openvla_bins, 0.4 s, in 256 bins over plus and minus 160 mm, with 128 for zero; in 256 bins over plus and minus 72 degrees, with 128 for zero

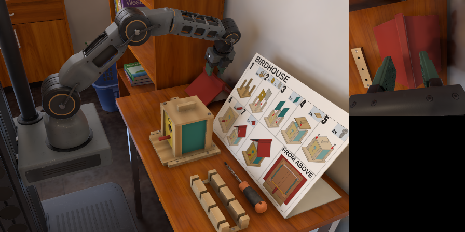R 159 -183 1221, -14 57 81, 92 -23 32, 44. Base. Camera 678, 0 -82 -58

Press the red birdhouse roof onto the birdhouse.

127 144 140 127 128 128 118 128 128 128
